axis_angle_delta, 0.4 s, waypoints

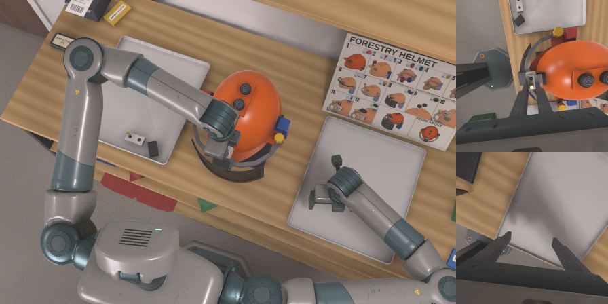R 425 -361 98, 0 0 -100, 25 -97 0, 111. L 449 -28 289, 7 1 -100, 100 -5 7, 19. Base. Camera 28 -255 1657, 28 15 -95, 32 -95 -6

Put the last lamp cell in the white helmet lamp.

right position: 0.0 0.0 0.0
left position: 0.9 14.3 0.5; rotation: 0.00 0.07 1.00 16.5; gripper: 2.4
base: 0.0 0.0 0.0
